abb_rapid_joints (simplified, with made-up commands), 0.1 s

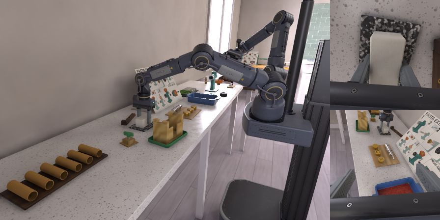R joints 44 0 3 110 46 84 41, 365 -276 305, 37 83 -42, 92 -28 26, 110. L joints 17 61 6 48 -26 68 87, 633 367 31, 0 0 -100, 100 3 0, 46. Torso joints 495. Base. Camera 55 1245 432, 44 -84 -31, -89 -46 1
T_ROB_R: MoveAbsJ [44.2,-0.3,3.3,109.9,46.5,84.2,40.7], v10, fine, tool0;
T_ROB_R: g_MoveTo 110.0;
T_ROB_L: MoveAbsJ [17.0,61.0,5.5,47.5,-26.5,68.3,86.5], v10, fine, tool0;
T_ROB_L: g_MoveTo 46.4;
Set_torso [495.1];
Set_base [0.0,0.0,0.0];

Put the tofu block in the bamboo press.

T_ROB_R: MoveAbsJ [44.1,-0.3,3.2,109.8,46.3,84.4,49.9], v10, fine, tool0;
T_ROB_L: MoveAbsJ [17.0,61.0,5.5,47.5,-26.5,68.4,86.5], v10, fine, tool0;
T_ROB_L: g_MoveTo 44.0;
Set_base [-0.1,0.0,0.0];
